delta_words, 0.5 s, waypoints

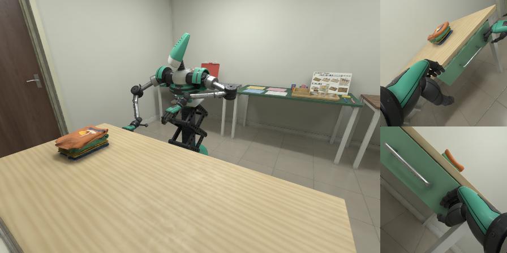R -518 626 1254, -27 76 -60, -17 -65 -74, 22, tips 14 28 124, 21 65 126, 4 65 125, -13 66 122, -27 68 109. L -156 449 1169, -20 97 -14, 79 24 57, 75, tips 15 -2 124, 21 -91 126, 4 -92 125, -13 -92 122, -28 -92 108. Base. Camera 1286, 0 38 92, 100 1 0

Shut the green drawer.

R left 5 down 1 near 8 tipaway 0 open 1t500500500i500500500m500500501r500501501l500500500 L right 0 open 1t500500500i500500500m500500500r500500500l500499499 B500500500
